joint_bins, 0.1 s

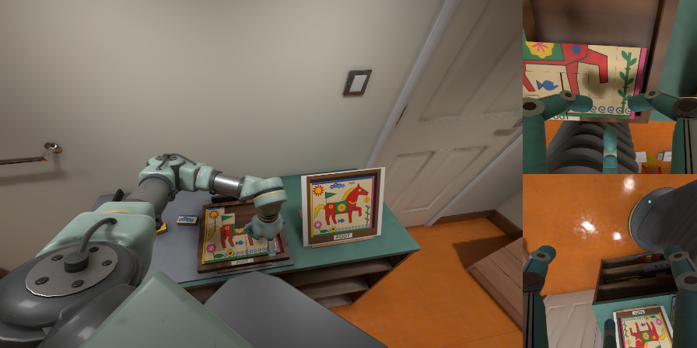R joints 115 85 -83 136 -120 141 90, 267 -384 1097, 0 0 -100, 0 100 0, 142, tips 0 -82 147, 71 41 147, -71 41 147. L joints 61 46 -81 126 -150 112 24, 371 192 831, 0 0 -100, 96 -29 0, 47, tips 0 32 133, 27 -16 133, -26 -15 132. Torso joints 377. Base. Camera 96 42 1418, 63 39 -68, 52 -85 0

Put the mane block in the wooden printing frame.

128 128 128 128 128 128 128 255 128 128 128 128 128 128 128 128 128 124 145 133 132 134 121 125 89 128 128 128 128 128 128 128 128 128 128 128 128 128
